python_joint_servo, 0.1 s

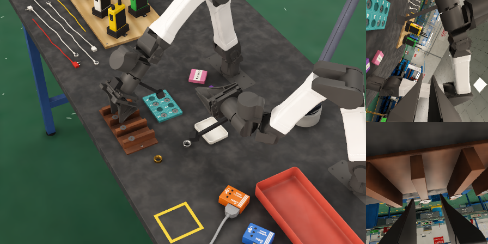R joints 1 14 115 10 91 1, 497 -295 889, 65 -1 -76, 1 100 0, 44. L joints 47 18 134 -63 41 -76, 318 -128 1019, -10 -99 3, 22 0 98, 16. Camera 1095 893 2207, -40 -57 -71, -82 57 1
right.servo_j([0.020, 0.240, 2.016, 0.172, 1.596, 0.024])
right.gripper.move(0.044)
left.servo_j([0.827, 0.306, 2.330, -1.105, 0.723, -1.319])
left.gripper.move(0.016)

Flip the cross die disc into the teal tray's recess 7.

right.servo_j([0.019, 0.241, 2.016, 0.162, 1.596, 0.024])
left.servo_j([0.827, 0.306, 2.331, -1.115, 0.724, -1.387])
